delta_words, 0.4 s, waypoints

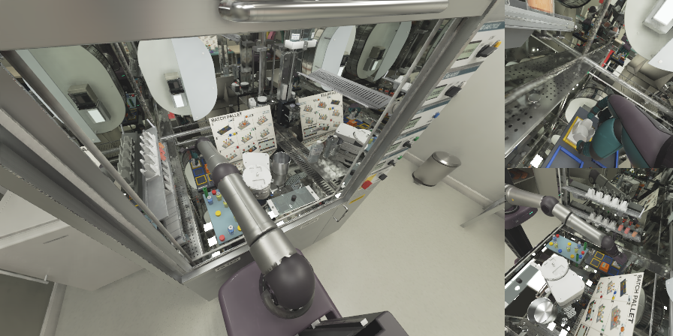R -362 728 772, -20 98 -3, -52 -8 85, 30, tips 14 16 125, 14 77 125, 6 45 63, -10 43 55, -22 42 51. Base. Camera 784, 0 72 70, 100 0 0

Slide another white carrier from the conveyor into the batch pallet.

R right 11 up 55 near 61 tipnear 2 tipleft 5 open 1t501500500i500501500m500499509r500498509l501497506 B500500500
